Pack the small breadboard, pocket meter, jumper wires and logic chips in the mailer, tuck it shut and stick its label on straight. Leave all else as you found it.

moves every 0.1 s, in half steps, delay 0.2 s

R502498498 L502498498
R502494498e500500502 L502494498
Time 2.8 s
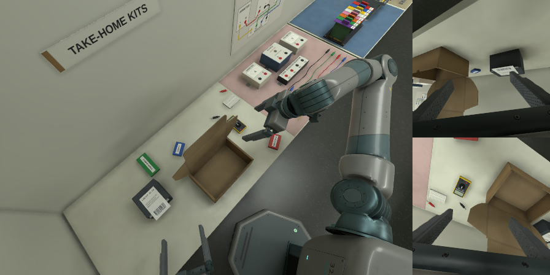C565 R534660337458588522458503409128e633626362 L469685243478552582407513467128e480714133

R502484498e498490502 L502486498e500488500
R502472498e496476502 L502472498e500474500
R502456498e494464503 L500456498e500460500
R502444498e488462505 L500442498e496448502
R502432498e473476513 L500432498e491438507
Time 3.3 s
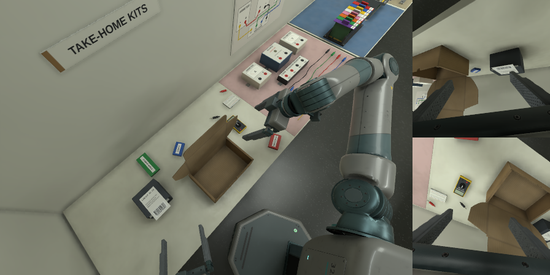C565 R534658337458588522458502409128e633624362 L469683243478552582407513467128e480712133

R502436496e479468510 L502436498e492440505
R502440498e486460505 L502442498e496444502
R502446498e496450502 L502448496e502448498
R502444498e498448500 L502446496e502448498
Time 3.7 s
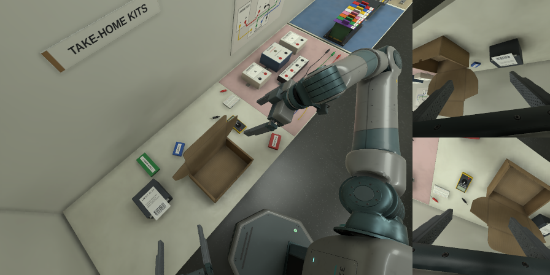C565 R534647337458588522458502409128e630618363 L468672243478552582407513467128e478702134

R502444498e498446500 L502446496e502448498
R502446498e498448500 L502446498e502448500
R502444498e496452502 L502444498e500448500
R502446496e498448500 L502446498e502448500
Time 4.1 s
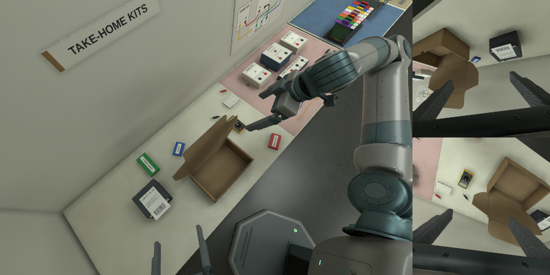C565 R534638337458588522458503409128e630609363 L469663243478552582407513467128e478693134

R502444496e494452503 L502444498e500446500
R502444498e498448500 L500444498e500446500
R502442498e498448500 L500444498e500446500
R502448498e508438497 L500450498e504450498
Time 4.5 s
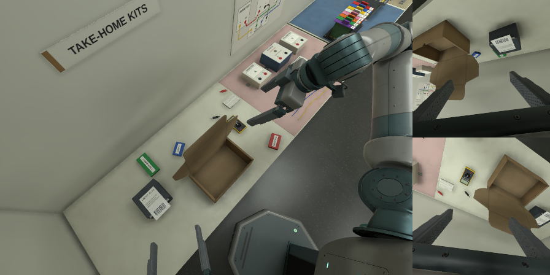C565 R534629337458588522458503409128e630600363 L469654243478553582407513467128e479684134

R502460498e519426490 L502460498e511458493
R502474498e517444492 L502474496e509472493
hold
hold
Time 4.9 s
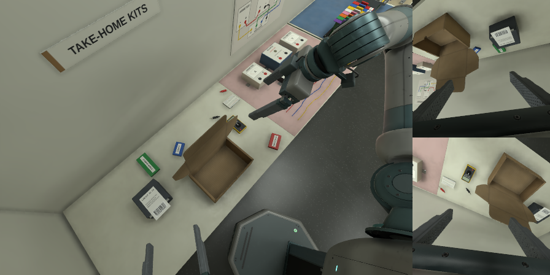C565 R534620338458588522458503409128e631589363 L468645243478553582407513467128e479675134

hold
hold
hold
hold
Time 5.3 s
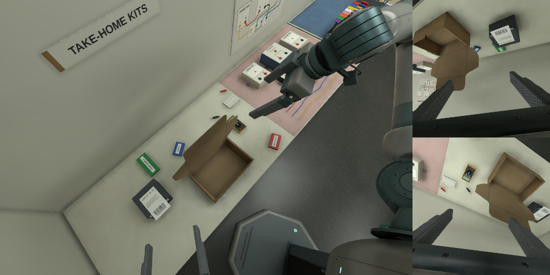C565 R534619338458588522458503409128e633585362 L468644243478553582407513467128e480673133

B499499496
B494497485
R504498498 B488495469
B481493453
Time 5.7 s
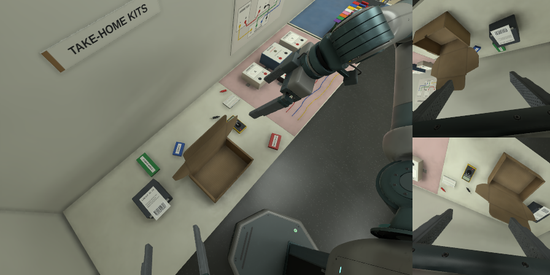C565 R535619338458588522457503410128e633585362 L469644243478552582406513467128e480673134

L510494499 B477490440
B473489432
B471488427
B471489427
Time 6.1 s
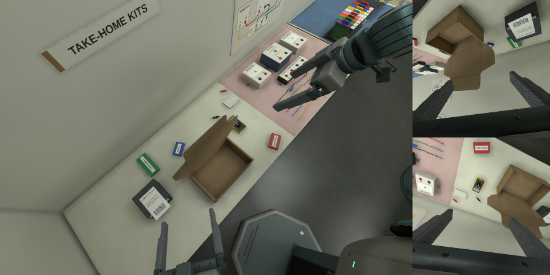C565 R559619343462588527447503416128e661584355 L482644258489552584403513479128e480673148

B474489432
B477491441
B482493453
B488495468
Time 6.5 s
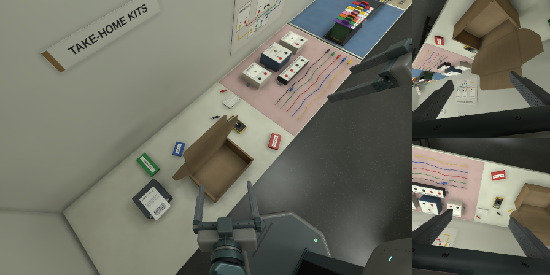C565 R602619347467588534431502428128e703584338 L509644279506553585401513499128e484673171

B495498485
hold
hold
hold
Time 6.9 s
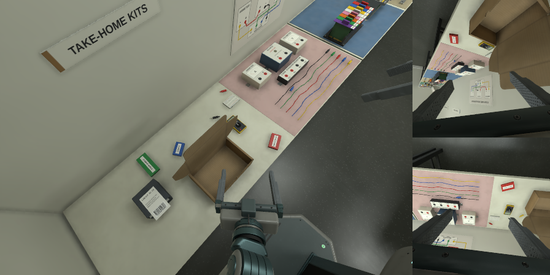C565 R623619345471588537424502435128e722585326 L523643286514553584401513509128e488673182

hold
hold
hold
hold
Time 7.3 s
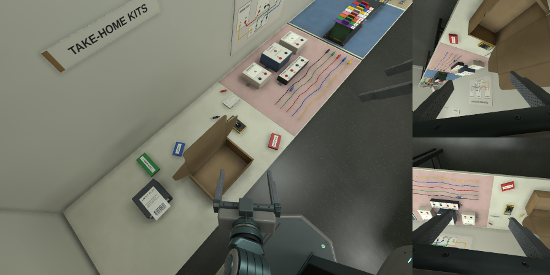C565 R621619345471588537424503435128e722585326 L522644286514553584401513509128e487673182

hold
R488516505486502505500 L478502502516498498500
R475534512473502513500 L458506506532496497500
R455542516466502521500 L442510505544492494500
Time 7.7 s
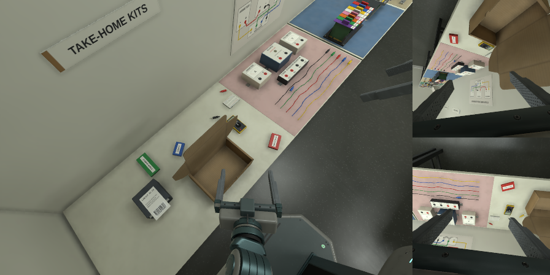C565 R622619345471588537424503435128e722585326 L523644286514553584401513509128e487673182

R439534516466502527500 L436508504547492489500
R431528517467502533500 L434512502549494485500
R427524519467502535500 L432516502546496482500
R432522521469502537500 L430514503544496476500
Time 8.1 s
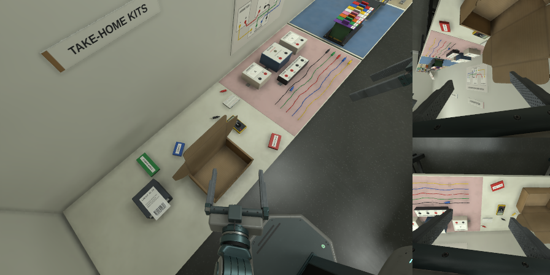C565 R615625348462590522424484437128e723584325 L515645288513534593401515509128e496682165

R434520520469504537500 L430506505542494472500
R438522522469506535500 L428498507537492466500
R440524522469506535500 L429490509533492463500
R444528523469508535500 L425482509528490461500
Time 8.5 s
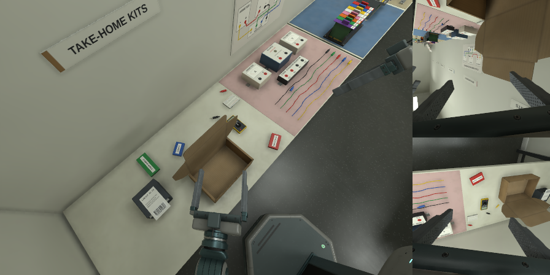C565 R605629351446584507429459443128e722586326 L505647289514510598403523512128e505686150

R450532523469510535500 L423478509526488461500
R456538522467512533500 L420474508526484461500e520516524
R460544522467514531500 L418470504526484461497e525520532
R462554522466516527500 L416468500526482461500
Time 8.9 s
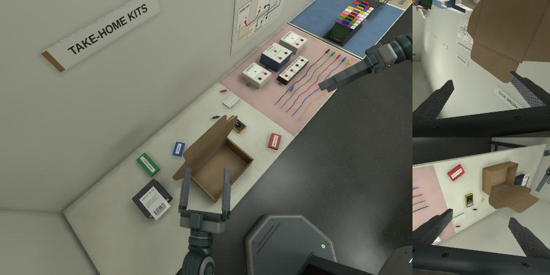C565 R593635356428569493439433458128e720589328 L490646291508486599411544514128e507688149

R464562520466518525495 L413468496526482461496
R465566517466522523500 L413470492526482461500
R467570515466524521500 L411472488524482462495
R467574515466526519500 L412474484524482462500
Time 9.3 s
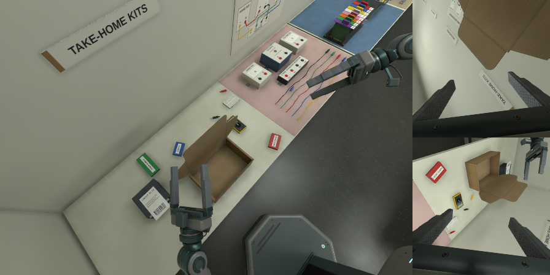C565 R586644360416553487450416479123e718595331 L476640292494471595422561514121e512691155

R463574518466526519495 L412478482524482462496
R460574522467530517500 L412484480526482461500
R458572526469532517500 L412488478526482461495
R455566530471534515500 L414494478526484459500
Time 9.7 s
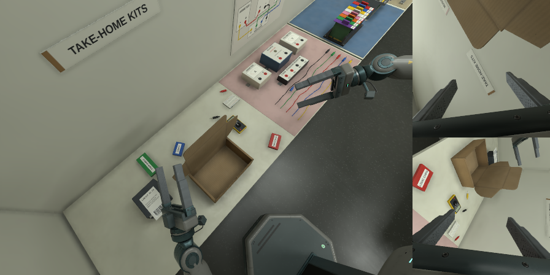C565 R580656363409540490460409504118e714604334 L460636290476461589437576516112e516694162

R453560537473536515496 L416498478524486460496
R452550541473536515500 L418508484522488458500
R452544547475538514500 L419518490520490458495
R453542551475538510500 L423530495520492456500
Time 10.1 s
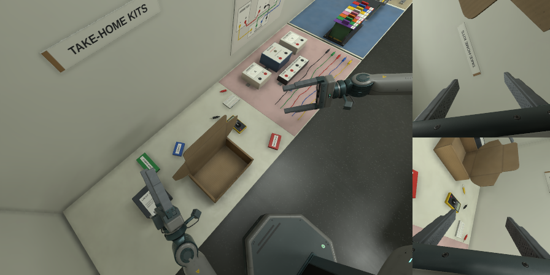C565 R572669369405530502472408528114e709618335 L445635287458456579455586524103e520696169

R451544553475540508496 L426534501518494454496
R449548557474540504500 L432540506518496452500
R449552555474540500500 L433544510514496453496
R449550555474540498500 L439552518514498453500
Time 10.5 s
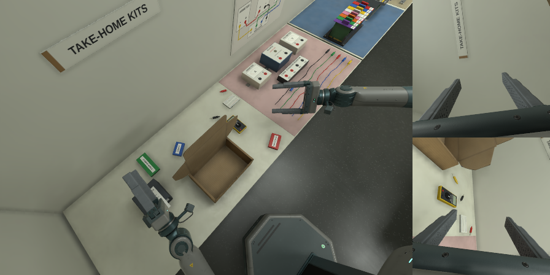C565 R564677378405525519487413547110e703633334 L432639286443459572477591533094e515694171

R453548551472538499500 L442556528510500453494
R456538548470538501500 L451566539505504451500
R458530546468536503500 L458570548499506452497
R460524542468534503500 L467578555493508452500
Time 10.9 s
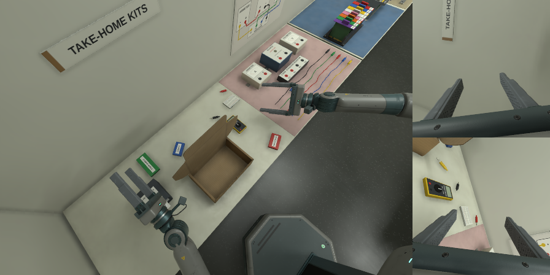C565 R555686388411529536500422562110e692644336 L421648290433471568502591541084e507689172

R462524540466534503500 L471582557489506453500
R463524538466534501500 L477586554487506453500
R463526534466534501500 L481586550485504453500
R465526531466534499500 L482584542485500453500
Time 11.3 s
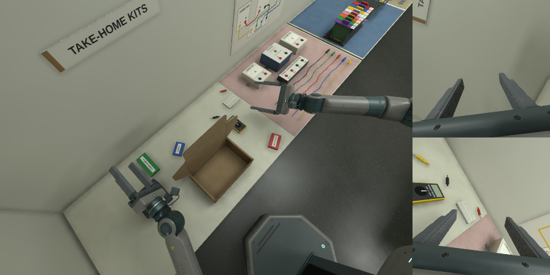C565 R548691396420535548516435574110e681650337 L414661299430492571529587539081e496682175

R466524525466532501500 L483578536485496451500
R468524523466532499500 L487574527487492451500
R470524519466532501500 L488566519489488453500
R471522515464532499500 L491562513494486454500e483470550
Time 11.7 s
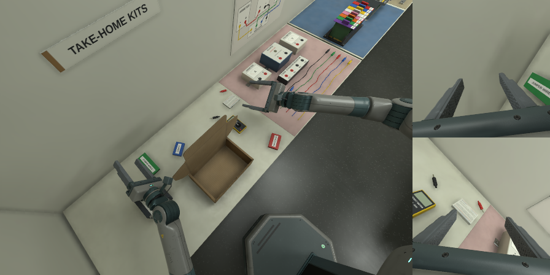C565 R541696402430546554532452582110e669654339 L411676308431517571553579532081e488674181

R473522511464532499500 L495554509496482454500
R472520505464530499500 L498552504498480454500
R472522499464530499500 L502546504500478454500
R473520493464530499500 L506544503500478456500
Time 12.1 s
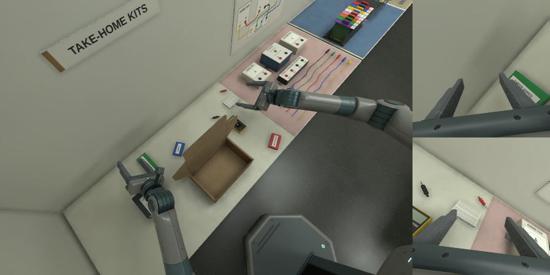C565 R536701406440557556548470583110e657656340 L408688311434539564570563534081e485669188

R473518489462530500500 L510540503500478458500
R474518484462528498500 L516538502500478458500
R474516482464526497500 L518534502500476458500
R482510484476518496500 L522532502500476458500
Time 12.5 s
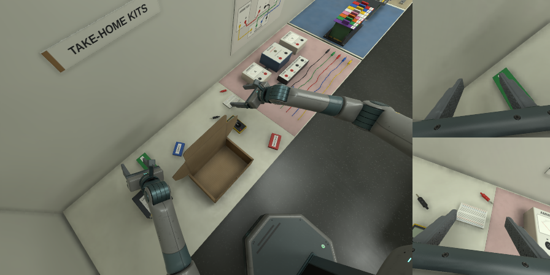C565 R531705405450569551562488577110e645657340 L409696312439556556579543544081e485667197

L528530501500474458500
L532526501498474458500
L536524501498474458500
L538522498496474458500
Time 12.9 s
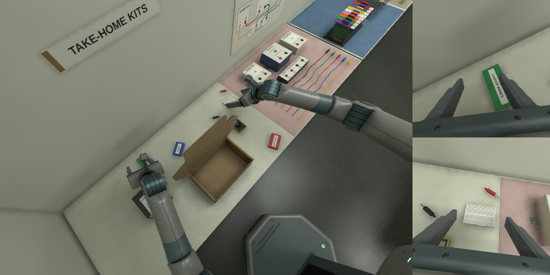C565 R528708403456578545571499570110e636657340 L412701312446569549581525554081e487664205

L538520498496476460500
R500498498 L528512497495482472500
L514504499
L506500497
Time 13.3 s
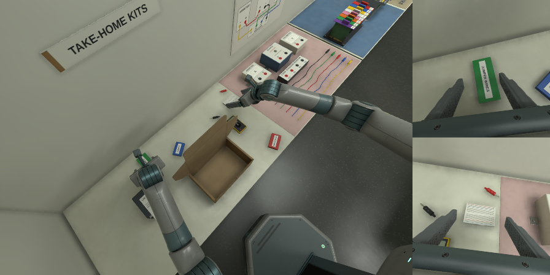C565 R528708403457578545571499570110e636656340 L419707313460583539574504567081e489661213

hold
hold
hold
hold
R502496498 L500496496
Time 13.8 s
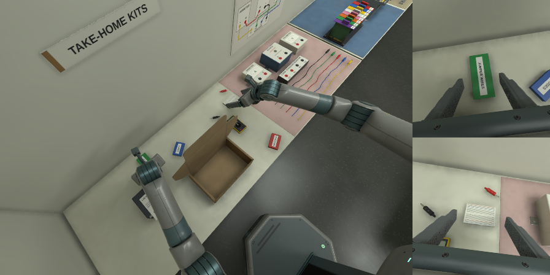C565 R528708403457578545571499570110e636657340 L420707313464586536571500570081e489660216

hold
L501496494
R502496498
hold
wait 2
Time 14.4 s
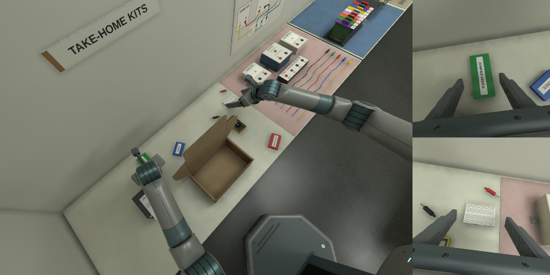C565 R528708403457578545571499570110e636656340 L420707313464586536571500570081e489660215

R490518503498500502500 L495512507502500500500
R481536510 L487526515
R473548515 L484536522
R476542518 L484536520
R485526511 L487532513
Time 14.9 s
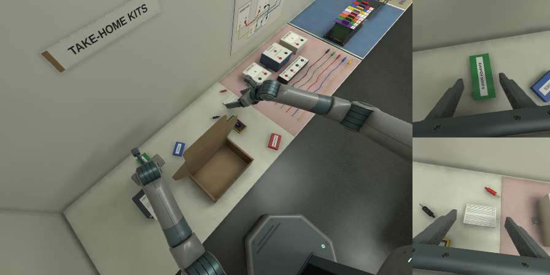C565 R527710404456578544571500570110e634657339 L420709314464586537571500570081e489659217

L489528509
R500500498 L492514505
hold
hold
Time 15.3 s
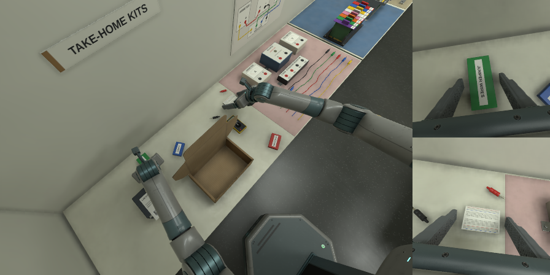C565 R523716407456578544571501570110e629658337 L417716317464586537571500570081e490656222

R500498498500500500469
hold
hold
hold
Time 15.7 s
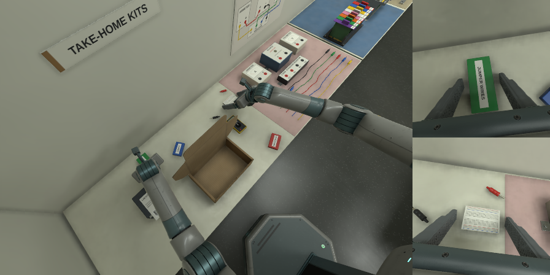C565 R523716406456578544571500570098e629658337 L416717317464586537571500570081e490655223

L502498496500500500470
R502496498500500500496
hold
L502498498
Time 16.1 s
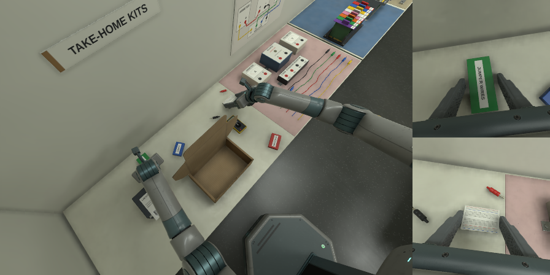C565 R523717407456578544571501570082e629658337 L416717318464586537571500570072e490655223

R500492498
R500476498
R500456498 L502494498
R502436498 L502478498
R502430498 L502456496
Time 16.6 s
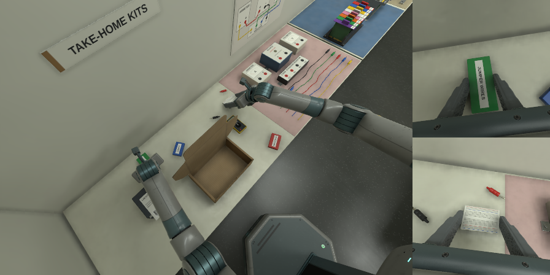C565 R523716406456579544571501570082e629658338 L416717318464586537571500570054e490655223

R502446498 L502434496
L502428496
L502446498
R500496498 L500470498
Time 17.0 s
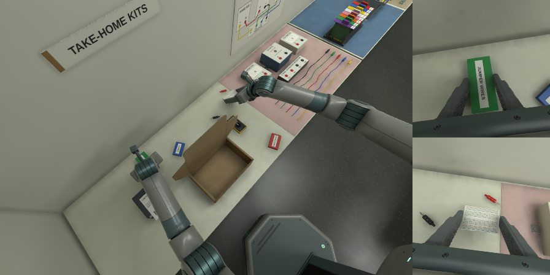C565 R523705407456578544571501570082e630655340 L416711317464586537571500570054e489655222

hold
hold
hold
hold
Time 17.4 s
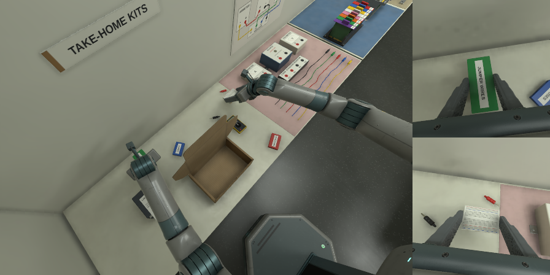C565 R523704407456579544571501570082e630654340 L416705318464586537571500570054e488653221

hold
R523490486
R547482469
R569474439e583508504
R576472414
R568474391
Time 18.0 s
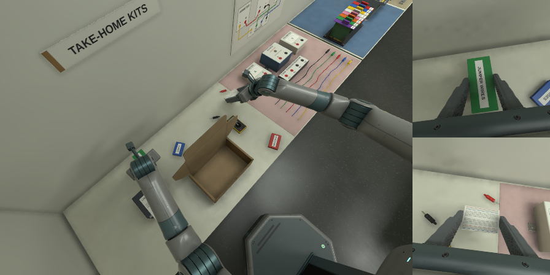C565 R526704405456578544571500570082e634655340 L416705317464586537571500570054e488653221

R557476378
R542478371
R531478366
R521478363
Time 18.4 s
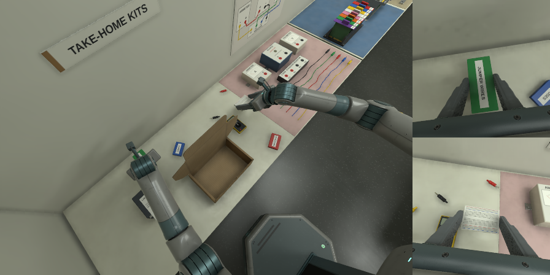C565 R538699389456578544571501570082e650657340 L416705317464586537571500570054e488653221

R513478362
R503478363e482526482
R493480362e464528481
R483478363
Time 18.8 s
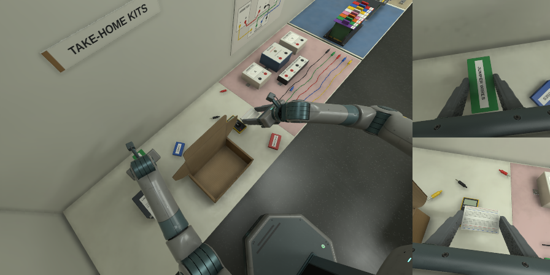C565 R543695366456578544571501570082e655661336 L416705317464586537571500570054e488653222

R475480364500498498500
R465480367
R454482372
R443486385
